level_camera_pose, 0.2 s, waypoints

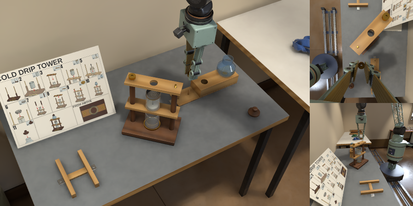R 162 974 1051, 0 100 1, -36 -1 93, 25. Base. Camera 1275, 2 74 67, 100 -3 0
R541744513500600501464499593025 B500500500

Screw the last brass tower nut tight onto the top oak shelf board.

R535739508500600500450500587000
